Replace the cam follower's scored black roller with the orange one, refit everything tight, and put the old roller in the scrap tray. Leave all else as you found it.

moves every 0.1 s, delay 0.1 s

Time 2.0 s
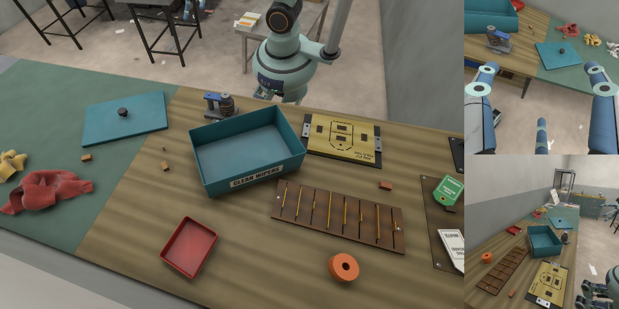C557 R448596476473558423410513542142t500418647i571541647m429541647e531523480

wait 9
R500500498t500501500i499500500m501500500
R497502490501501499500t500512500i490494500m510494500
R495504479502501497500
R493507464505502495500t500511499i491495499m509495499
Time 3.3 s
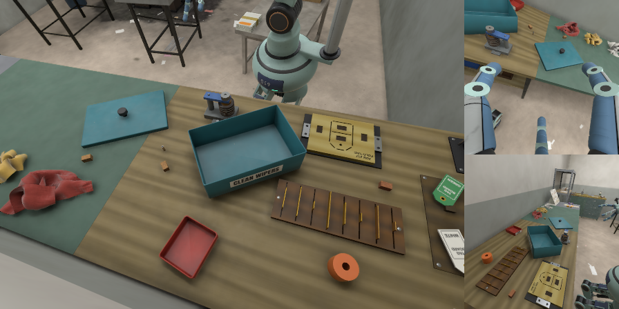C557 R447597471473560424411515543129t500428647i563536647m437536647e533523479

R492509452507504493500t500507499i491495499m509495499
R495510446509505491500t500506500i490495500m510495500
R498510446510506490500t500505500i490494500m510494500
R501510447512508489500t500506500i489494500m511494500
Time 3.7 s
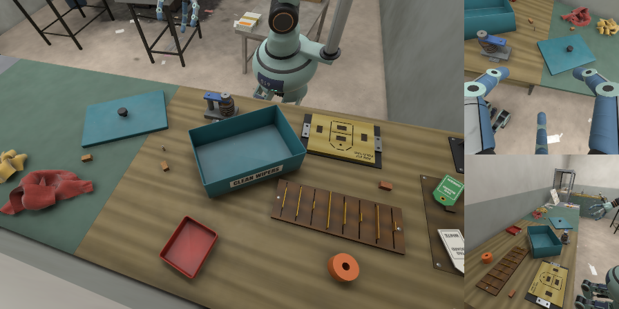C557 R445602452477571433415519550110t500435647i553531647m447531647e538523477

R505510448513509488500t500507500i490494500m510494500
R510510450514510488500t500508500i490494500m510494500
R514510452514510489500t500508500i490494496m510494496
R518510454514510489500t500508500i490494493m510494493
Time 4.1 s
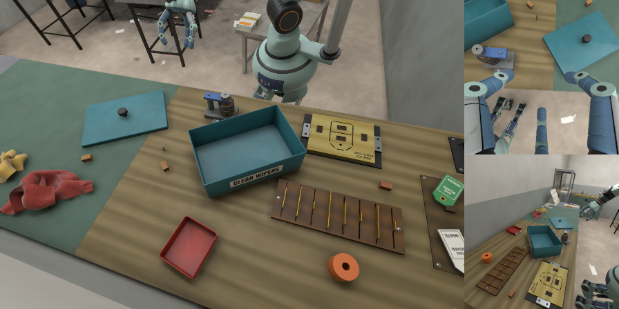C557 R450607427484588455428521567082t500445647i540523646m460523646e539522479

R522511455514511489500t500509500i489494488m511494488
R527511457514511490500t500510499i489494489m511494489
R531511459514511491500t500512493i496498494m504498494
R535512461513511492500t500512490i497498497m503498497
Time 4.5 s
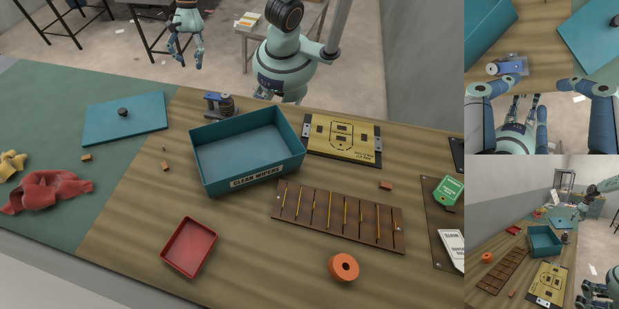C557 R462613409492597478443513581054t500457645i527516634m473516634e532524475

R539513463512510493500t500512488i498499499m502499499
R542513467511509495500t500511494i497498499m503498499
R541514470509507496500t500511497i486492492m514492492
R532513479506505496500t500498501i499499500m501499500
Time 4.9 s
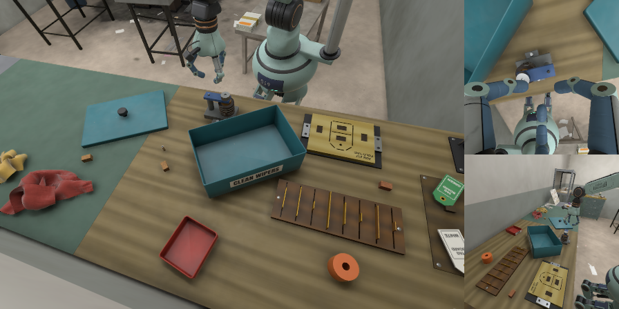C557 R480619394498600497454502589038t500472634i523513631m477513631e527527466

R521512488503503497500t500498498i502501501m498501501
R509507495501501499500t500498498
hold
hold
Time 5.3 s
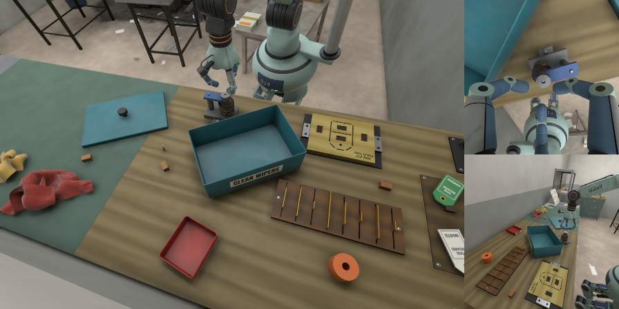C557 R486622391500600500457500590041t500471633i524514632m476514632e527528463

hold
hold
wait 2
R499509501500500499500
R498518502
